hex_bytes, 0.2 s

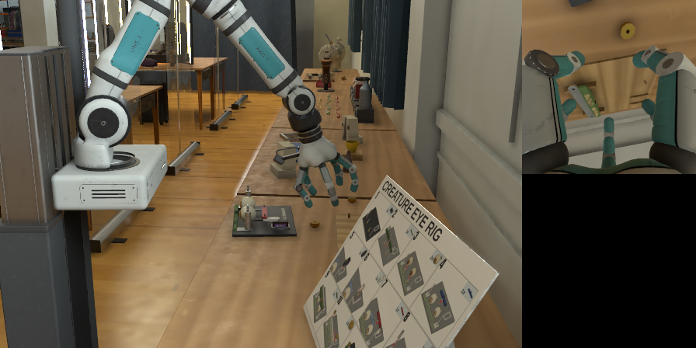R 173 436 1412, 33 94 7, 87 -33 36, 106, tips 0 -61 146, 57 -18 147, 36 49 146, -36 49 146, -58 -18 147. Base. Camera 551, 0 26 96, 100 0 0

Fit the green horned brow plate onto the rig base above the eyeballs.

68B8A18598027C9536544800800800800800800800800800800800800800800800800800800
